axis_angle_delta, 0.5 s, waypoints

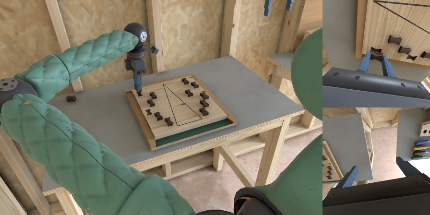R 743 -543 279, 0 0 -100, 0 -100 0, 110. L 827 81 75, -4 9 -100, -99 11 5, 33. Camera -42 360 641, 73 -32 -61, -44 -90 -6

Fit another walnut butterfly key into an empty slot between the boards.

right position: 0.0 0.0 0.0
left position: 0.0 0.0 -1.9; rotation: -0.57 -0.16 -0.81 0.1; gripper: 0.0
